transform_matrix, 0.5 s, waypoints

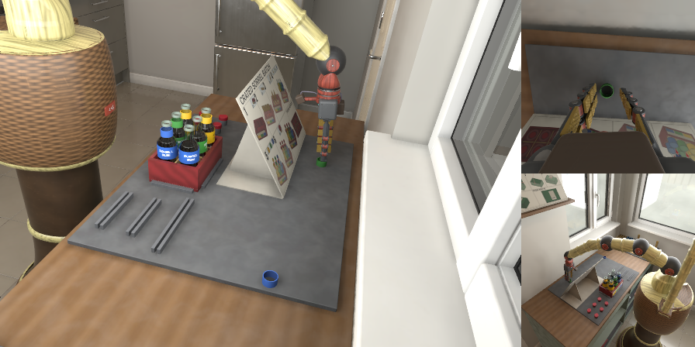R 845 84 65, 11 0 -99, 0 -100 0, 48. Base. Camera 747 -1034 649, -7 84 -53, 99 14 9
matrix: 0.994 0.005 0.105 0.845 0.004 -1.000 0.003 0.084 0.105 -0.003 -0.994 0.065; gripper: 0.048
base: 0.000 0.000 0.000

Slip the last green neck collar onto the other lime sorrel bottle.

matrix: 0.994 0.005 0.107 0.844 0.004 -1.000 0.007 0.085 0.107 -0.007 -0.994 0.037; gripper: 0.025
